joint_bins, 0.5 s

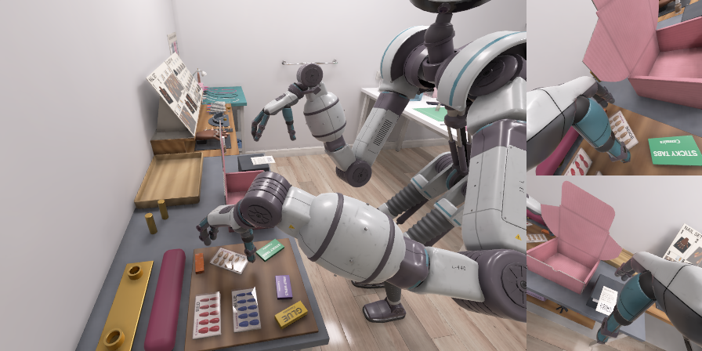R joints 49 -16 -6 134 -9 -115 -5, 612 -63 982, 5 11 -99, 99 10 6, 119, tips 21 -14 152, 30 130 154, 6 130 155. L joints 57 49 -20 98 64 -70 -12, 763 363 857, 2 -2 -100, -85 53 -3, 109, tips 22 7 153, 30 -122 155, 6 -122 154. Torso joints 426. Base. Camera 696 833 1375, -4 -84 -54, -100 4 0

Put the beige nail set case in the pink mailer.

128 128 128 128 128 128 128 255 128 128 128 128 128 128 128 128 128 124 128 128 129 124 132 129 234 128 128 128 128 128 128 128 128 128 128 128 128 128
